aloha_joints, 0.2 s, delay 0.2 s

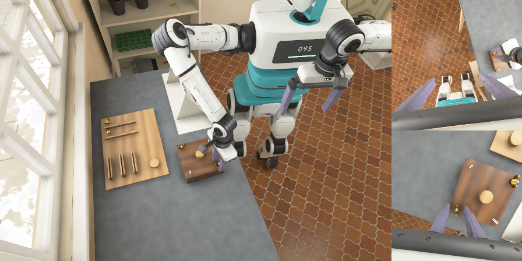R joints -47 134 20 116 -74 47 113, 396 -312 887, 0 0 -100, -92 -38 0, 40. L joints 122 3 -87 82 -59 98 -97, 369 -56 1165, 0 0 -100, 0 -100 0, 128. Torso joints 382. Base. Camera 832 -431 1769, -56 4 -83, 8 100 -1
[2.127, 0.044, -1.519, 1.430, -1.026, 1.711, -1.700, 1.00, -0.813, 2.347, 0.340, 2.025, -1.296, 0.824, 1.977, 0.31, 0.382, 0.000, 0.000, 0.000]

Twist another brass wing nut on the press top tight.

[2.127, 0.044, -1.519, 1.430, -1.026, 1.711, -1.700, 1.00, -0.849, 2.292, 0.407, 2.022, -1.346, 0.887, 1.157, 0.31, 0.382, 0.000, 0.000, 0.000]
